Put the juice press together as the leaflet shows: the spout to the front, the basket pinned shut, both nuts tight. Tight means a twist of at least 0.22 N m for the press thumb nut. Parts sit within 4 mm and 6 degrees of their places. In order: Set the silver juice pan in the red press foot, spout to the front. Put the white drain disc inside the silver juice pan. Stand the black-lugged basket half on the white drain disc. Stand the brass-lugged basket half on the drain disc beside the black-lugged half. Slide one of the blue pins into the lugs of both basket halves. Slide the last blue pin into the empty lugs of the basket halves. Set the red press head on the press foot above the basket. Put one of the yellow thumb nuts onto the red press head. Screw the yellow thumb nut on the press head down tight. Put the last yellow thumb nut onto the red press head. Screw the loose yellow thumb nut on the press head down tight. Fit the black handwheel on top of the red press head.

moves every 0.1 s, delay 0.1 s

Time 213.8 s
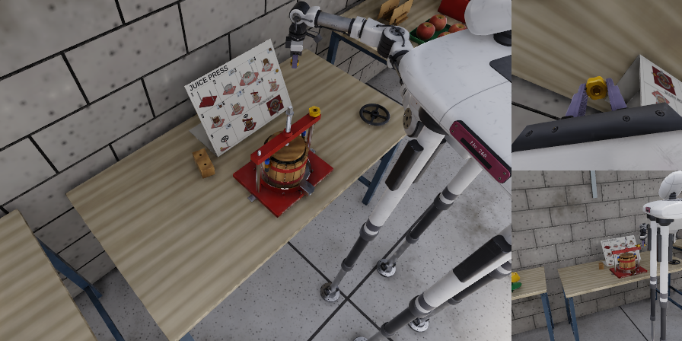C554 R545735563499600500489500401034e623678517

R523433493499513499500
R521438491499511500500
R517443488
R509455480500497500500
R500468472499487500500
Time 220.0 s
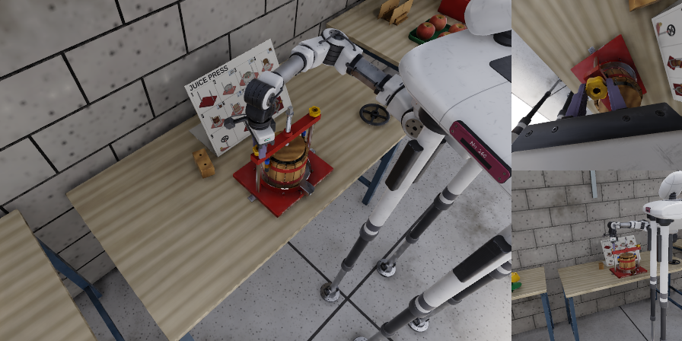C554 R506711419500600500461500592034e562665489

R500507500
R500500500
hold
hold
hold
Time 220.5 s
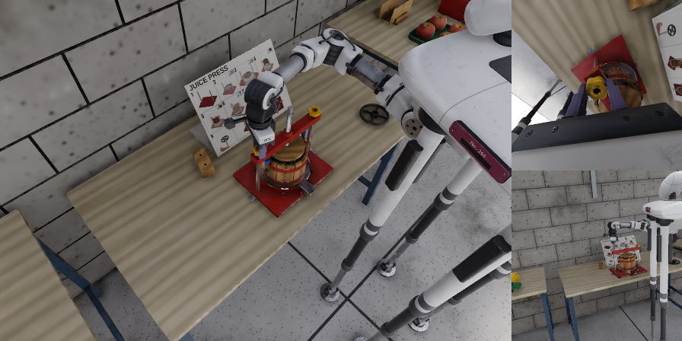C554 R506711419500600500461500592034e562665489

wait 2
R500500500500524500500
R499500500501548501500
R499500500501561501500
R499500500501561501500
R499500500501562501500
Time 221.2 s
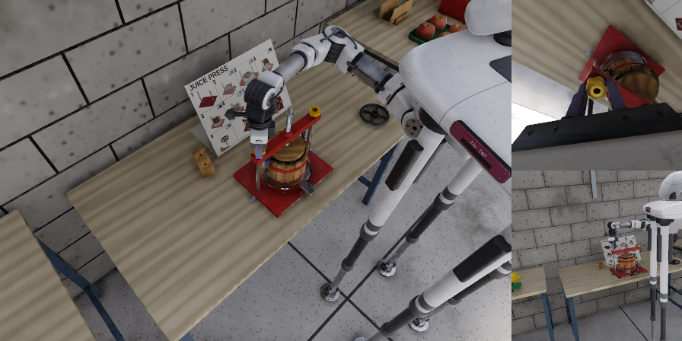C554 R506711419500600499513500599034e562662489

R499500500501562501500
R499500500501562501500
R499500500501562501500
R499500500501562501500
R499500500502561501500
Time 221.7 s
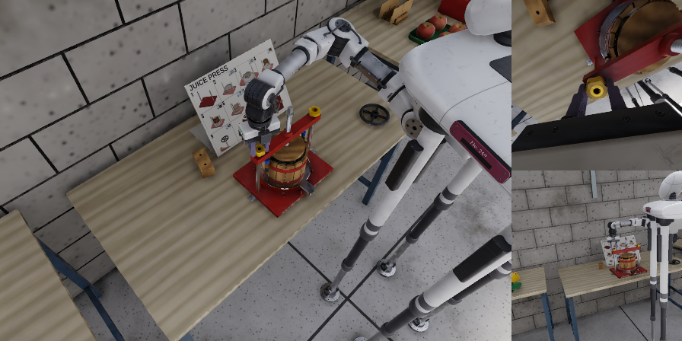C554 R506711419500600499597500523034e565654488

R499500500502561500500e500496498
R499500500501562500500
R499500500501562500500e500495498
R499500500501562500500e499499499
R499500500501562500500e499499499
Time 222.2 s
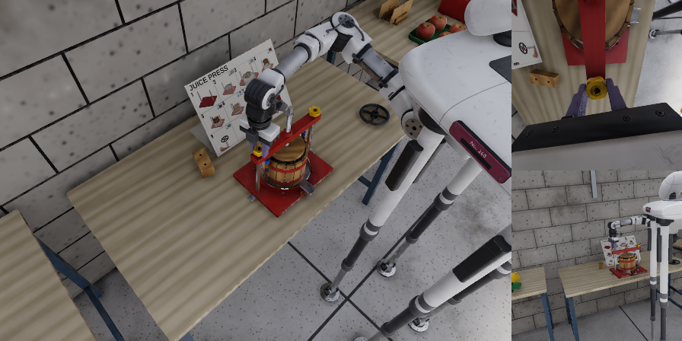C554 R506711419500600499574499432034e565651488

R499500500501562500500e498504500
R499500500501562500500e498502499
R499500500501561500500
R499500500501561500500e499499498
R499500500501562500500e499500499
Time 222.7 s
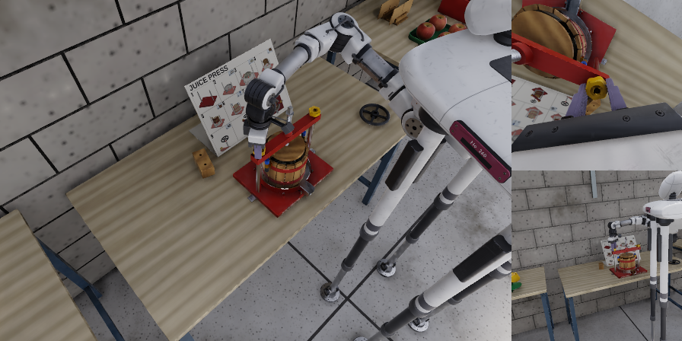C554 R506711419500600499474499403034e565651488

R499500500501562500500e498500498
R499500500501562500500e498501499
R499500500501562500500
R499500500501558500500
R499500500501538500500
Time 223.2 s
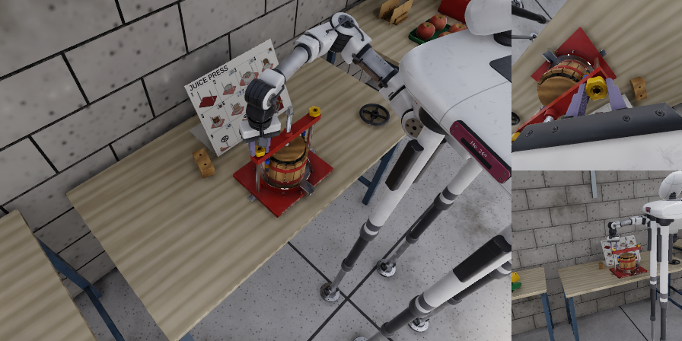C554 R506711419500600499402499479034e565651488

hold
hold
hold
R499500500501500499514
hold
hold
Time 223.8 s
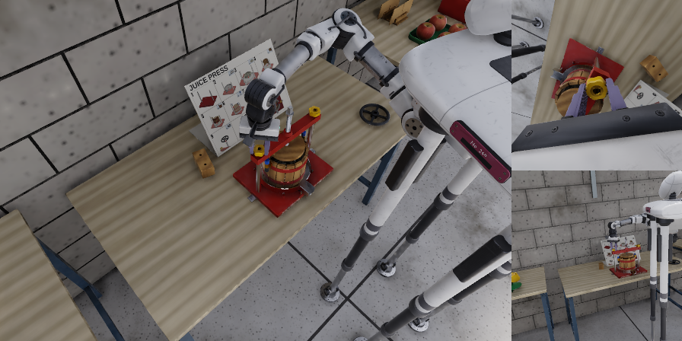C554 R506711419500600499401500512034e566648487

hold
hold
hold
R501500500500487500500
R500500500500464500500
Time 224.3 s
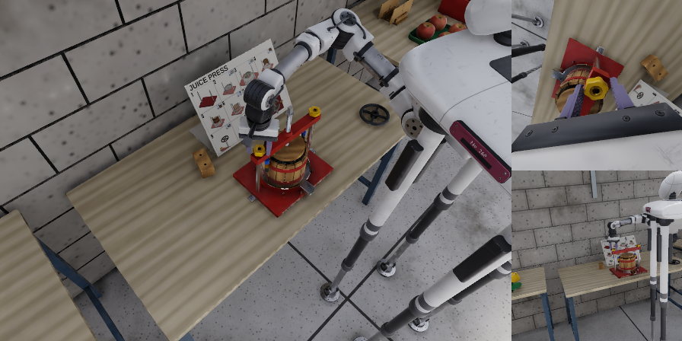C554 R506711419500600500401500512048e566648486

R500500500500445500500
R500500500499439499500e495519504
R500500500500438499500
R500501500500438499500
R500500500500438500500
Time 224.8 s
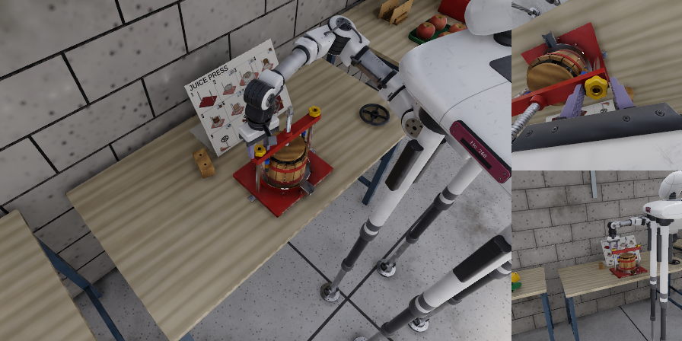C554 R506711419500600500427500432048e564655488

R501500500499439500500e497517503
R500500500499439500500
R500501500500438499500
R500500500500438499500
R500500500500438499500
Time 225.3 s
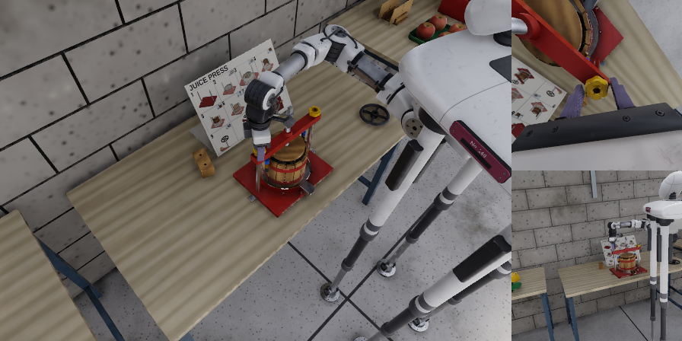C554 R506711419500600500526500404048e562663489

R500500500500439500500
R500500500500439500500
R500500500499438499500e500500500
R500500500499438499500
R500500500500438500500
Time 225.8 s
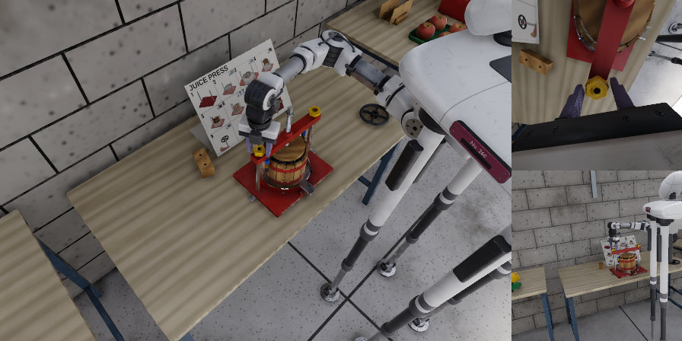C554 R506711419500600500598500479048e561666489

R500501499500438500500
R500500500500438499500e501492499
R500500500500439499500
R500499501500439500500
R500500500499438499500
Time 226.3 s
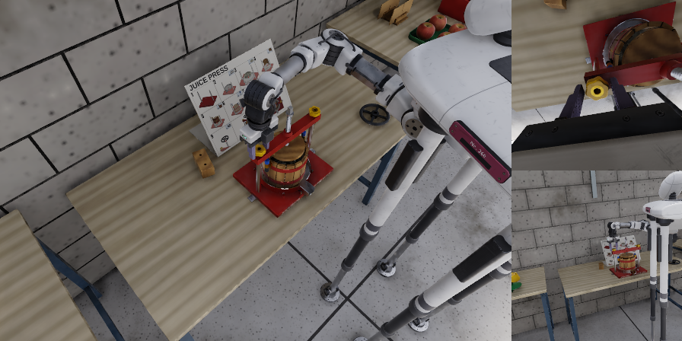C554 R506711419500600500564500577048e561665489

R500500500500438499500e501496500
R500500499500438499500e501491499
R500500500500452500500
R500501500499475500500
hold
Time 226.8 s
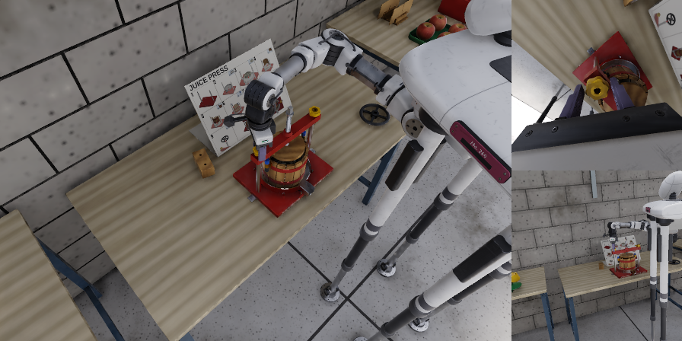C554 R506711419500600500467500594048e561666489

R500500500500499500500
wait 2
R500500500500500500460
R500500500500500500460
R500500500500500500460
hold
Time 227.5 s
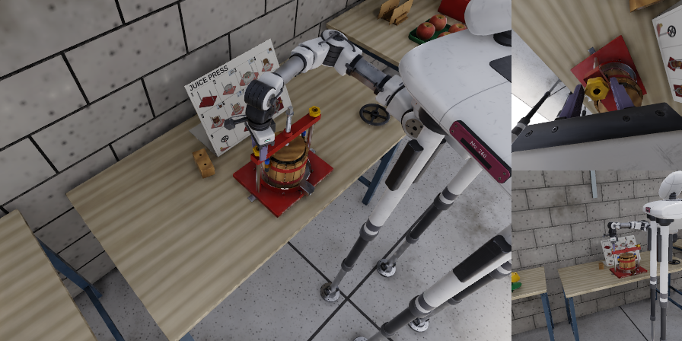C554 R506711419500600500460500592048e561666489

R500500500500500500465
hold
R500500500500513500500
R500500500500537500500
R500500500500555500500
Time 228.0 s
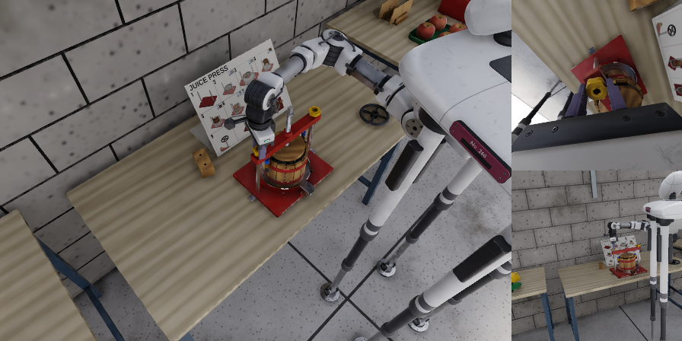C554 R506711419500600500466500594034e562666489

R500500500501561500500
R500500500501561501500
R500500500501561501500
R500500500501562501500
R500500500501562501500
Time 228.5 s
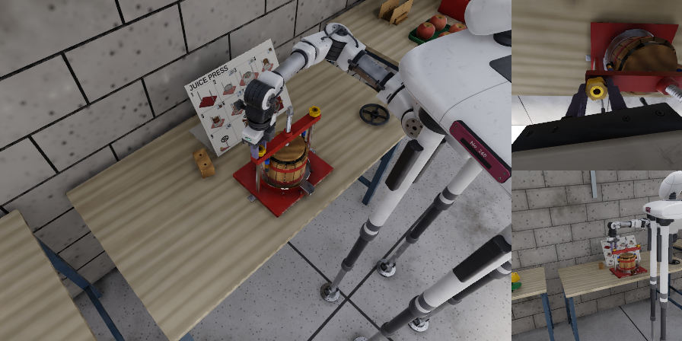C554 R506711419500600499563500578034e563660489

R500499500501562501500
R500499500501562500500
R499499500501562500500
R499499500501561500500e501491497
R499499500502562500500e499498498
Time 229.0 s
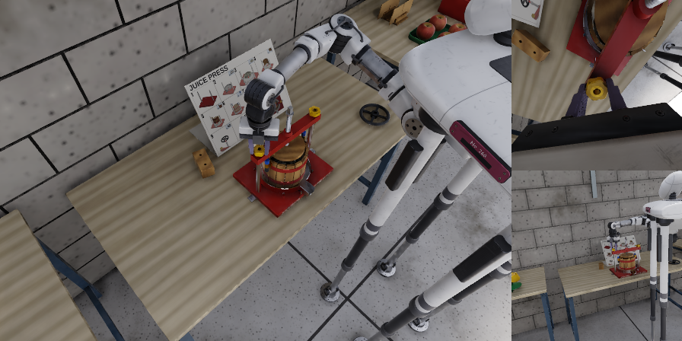C554 R506711419500600499598500480034e565652488

R499499500502562500500
R499499500501562500500e498501499
R499499500501562500500
R499499500501562501500e498502499
R499499500501562501500e498503499
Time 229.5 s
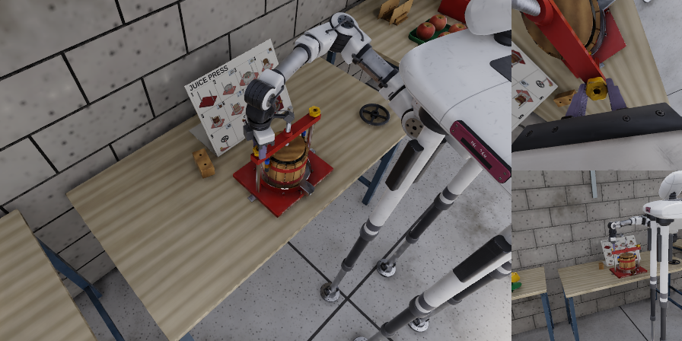C554 R506711419500600499528499404034e565651488

R499499500501562500500
R499499500501561500500e499500499
R499499501501561500500e499500499
R499499501501562500500e499499498
R499499501502562500500e498499498
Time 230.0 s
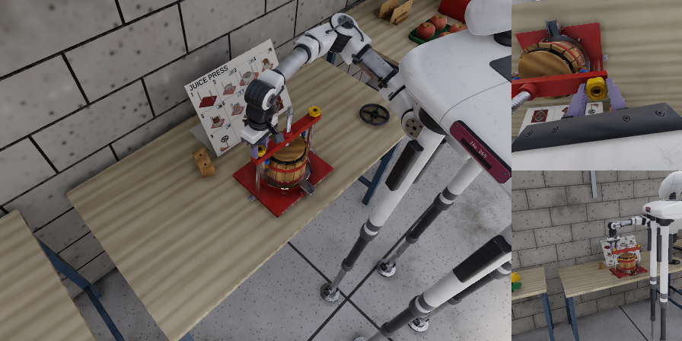C554 R506711419500600499428499431034e565652488

R499499501501562500500
R499499501501549500500
R499499501501526500500
hold
hold
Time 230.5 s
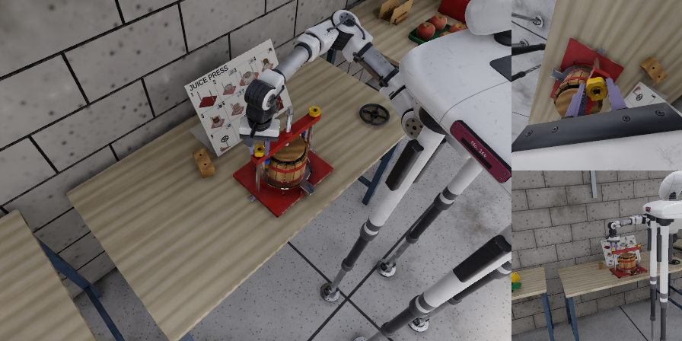C554 R506712419500600499401500511034e566650487

hold
R500500500500500500500
hold
hold
hold
R500500500500500500514
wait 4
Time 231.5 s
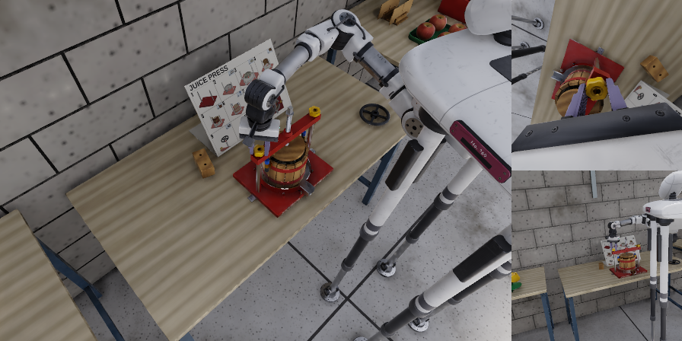C554 R506712419500600499401500512042e566650487

hold
R500500500501491500500
R500500501501468499500
R500499501501448499500
R499500501500440499500
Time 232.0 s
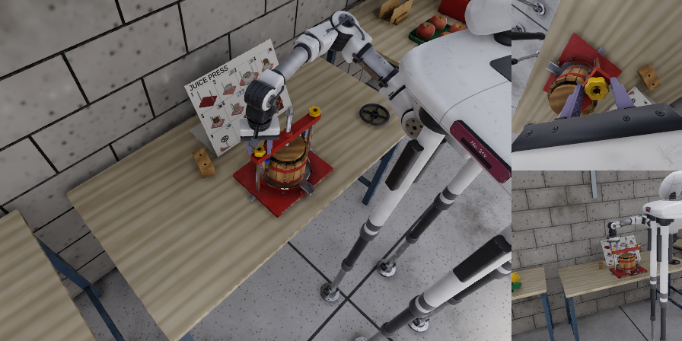C554 R506711419500600500401500484048e565651487

R500500500500439500500
R500500499499438500500e496518503
R500500500499438500500
R500500500500438499500
R500500500500438500500
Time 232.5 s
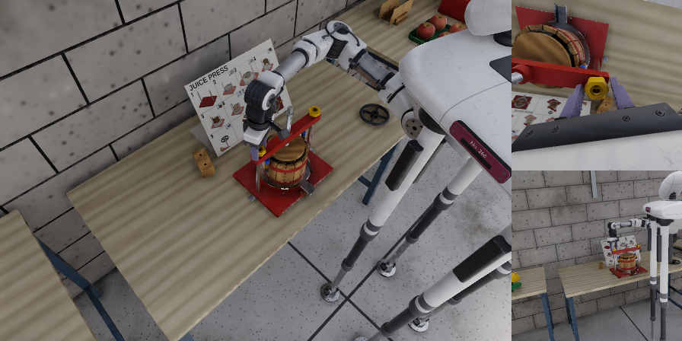C554 R506711419500600500479500402048e563660489

R500500500500438500500
R500501500500439500500
R500500500500439499500e496514500
R500500500500438499500
R500500500500438499500
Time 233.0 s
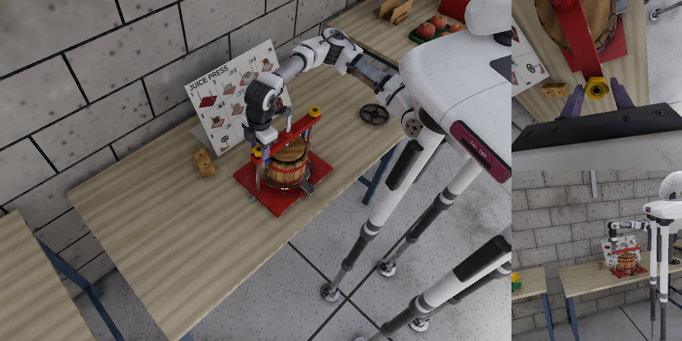C554 R506711419500600500569500428048e562665489

R500500500500438500500e501496500
R500500500500439500500
R500500500500439499500
R500501499499438499500
R500500500499438499500e501499501
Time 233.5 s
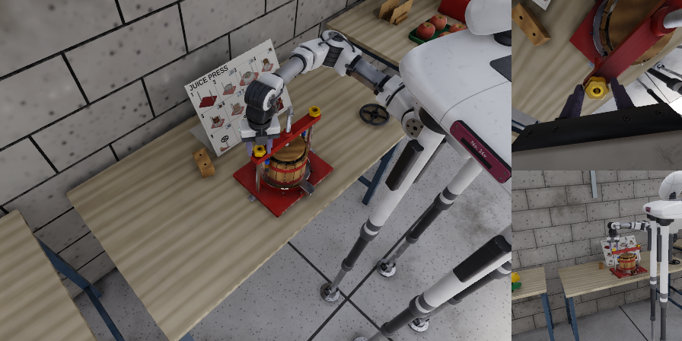C554 R506711419500600500596500528048e561667489

R500500500500438499500e502491500
R500499500500439500500
R500500500500438500500
R500500500500438499500e499504500
R500500500500438499500e501494500
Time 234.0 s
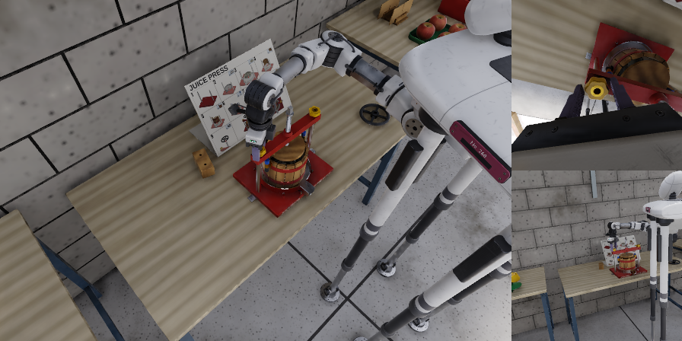C554 R506711419500600500519500598048e561667489

R500500500500448499500
R500500500500470500500
hold
R500500500
R500500500500500500500
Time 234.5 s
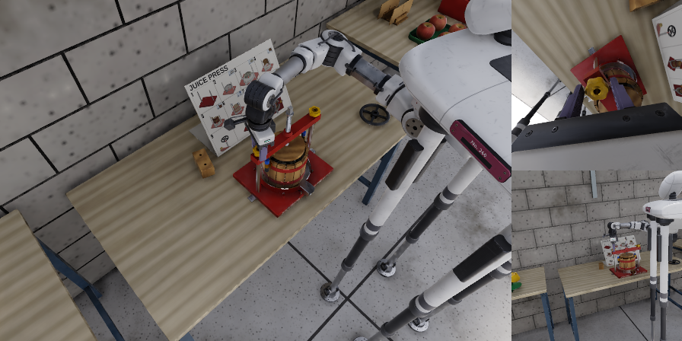C554 R506711419500600500461500592048e561666489

hold
hold
R500500500500500500460
R500500500500500500460
R500500500500500500460
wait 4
R500500500500500500460
R500500500500500500490
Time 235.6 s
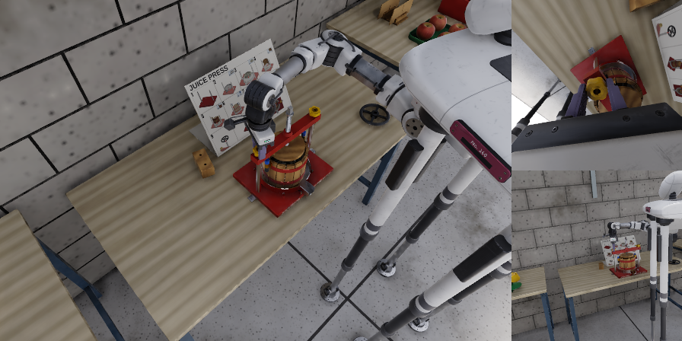C554 R506711419500600500460500592034e561666489

R500500500500500500490
R500500500500509500490
R500500500500532500500
R500500500500552500500
R500500500500560501500
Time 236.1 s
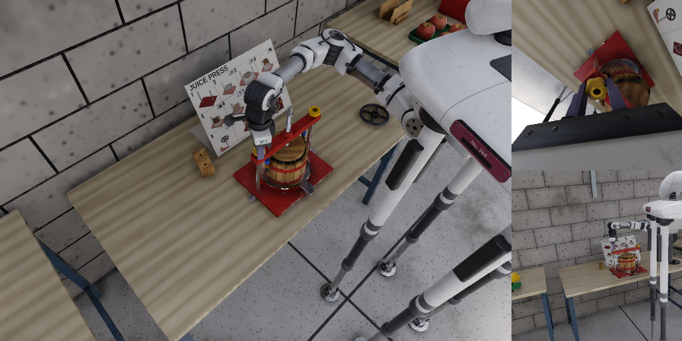C554 R506711419500600500499500600034e562664489

R500500500500561501500
R500500500501562501500
R500500500501562501500
R500500500501562501500
R500500500501562501500
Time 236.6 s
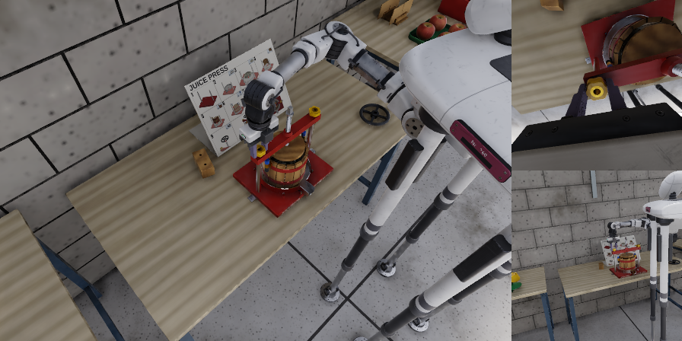C554 R506711419500600499582500557034e563659489

R500500500501562501500
R500500500501561501500
R499500499501561500500e502487496
R499500499501562500500e500495497
R499499500501562500500
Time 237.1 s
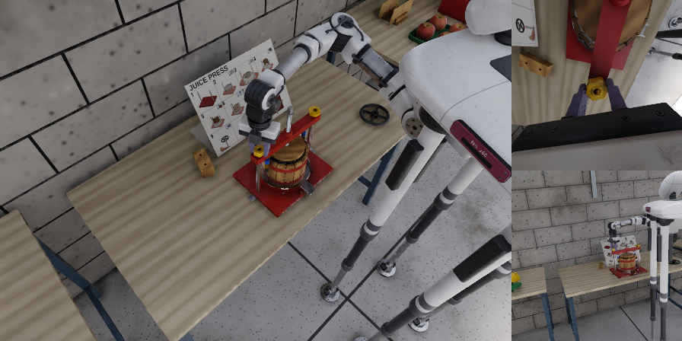C554 R506712419500600499589499454034e565652488

R499500500501562500500e498502499
R499500500502562500500e498501499
R499499500501562500500e498499498
R498500500501562500500e498501499
R498499500501562500500
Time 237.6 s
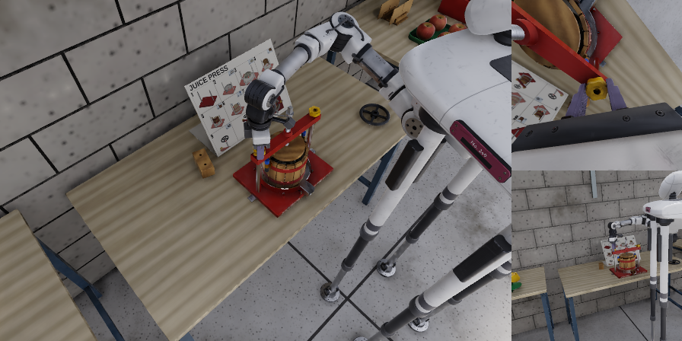C554 R506712419500600499500499400034e565652488

R498500500501562500500e498502499
R498500501501562500500e499501499
R499499501501561500500e499498498
R499500501502561500500e498502499
R499499501501562500500
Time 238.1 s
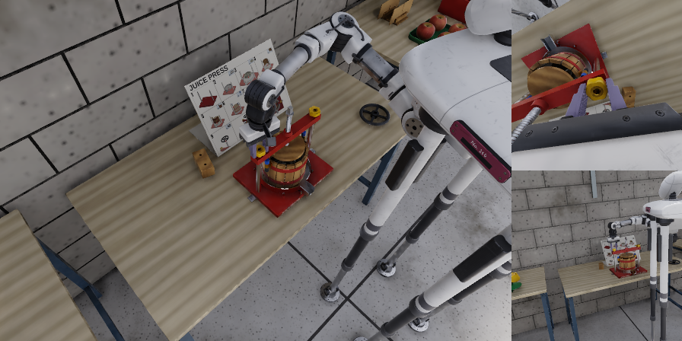C554 R506712419500600499411499454034e565652488

R499499501501553500500
R499499501501531500500
hold
hold
R499499501501500500514
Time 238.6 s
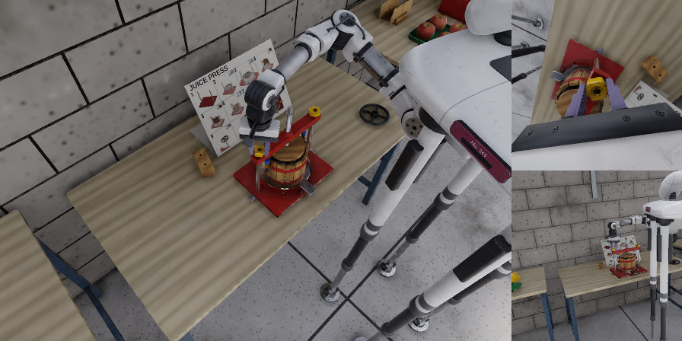C554 R506712419500600499401500512034e566650487

hold
hold
hold
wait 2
R501500500500498500500
R501500500500480499500e498509502
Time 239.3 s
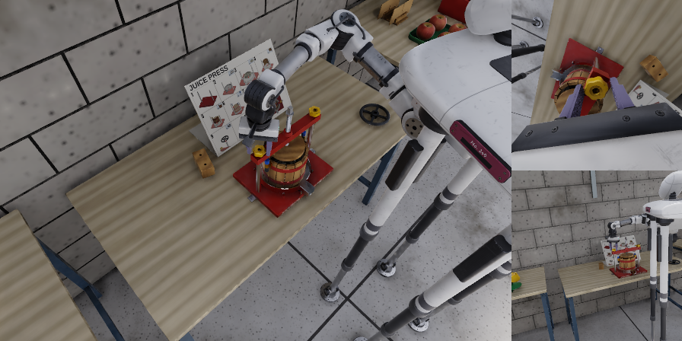C554 R506712419500600500401500512048e566649487

R500500500500457499500
R500501500500443499500
R500500500500439500500
R500501500500438500500
R500500500500438500500
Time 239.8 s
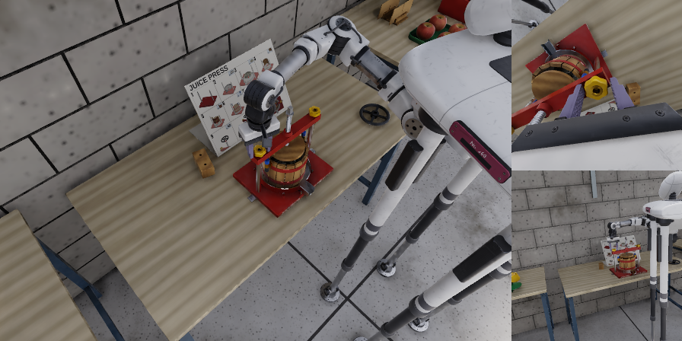C554 R506712419500600500417500444048e564655488

R500500500500438499500e496518503
R500500500500438499500
R500501500500439499500
R500500500500439500500
R500500500499438500500
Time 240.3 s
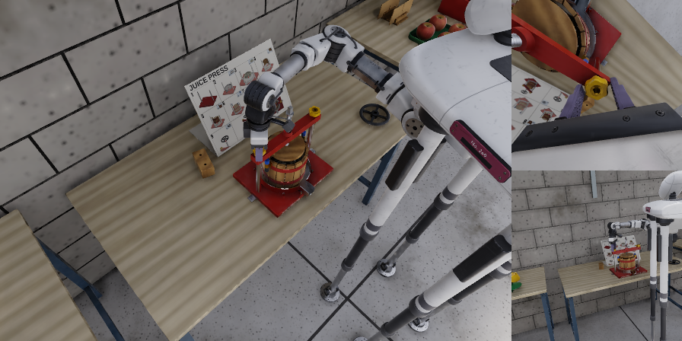C554 R506712419500600500511500401048e562663489

R500500500499438499500
R500500500500438499500
R500500499500439500500e500500500
R500500500500439500500e501496500
R500500501500438499500
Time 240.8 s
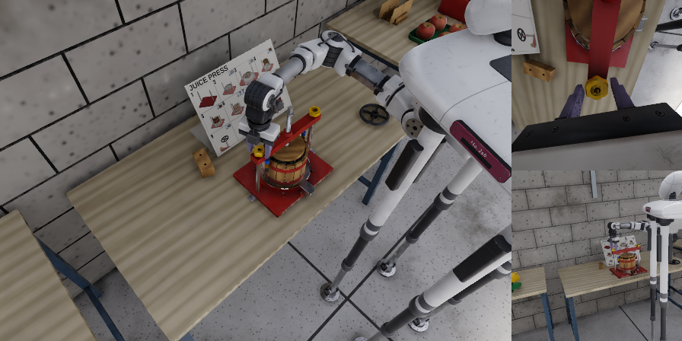C554 R506712419500600500593500464048e561667489

R500500500500438499500
R500500499499438499500e499504500
R500500500500438499500e502495501
R500500501500439500500
R500500500500439500500
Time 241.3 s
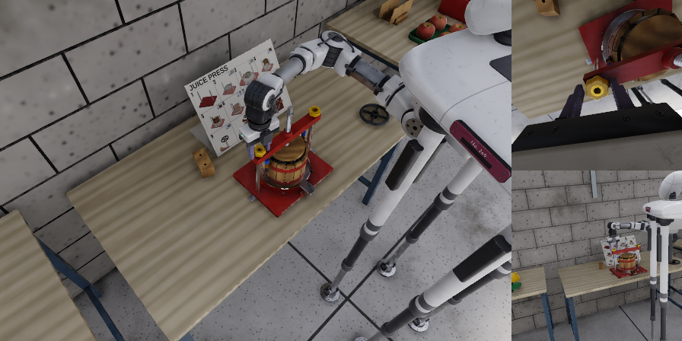C554 R506712419500600500575500567048e561667489

R500500500499438499500
R500500500500438499500e501492499
R500500500500440499500
R500500500500458500500
R500501500500481500500
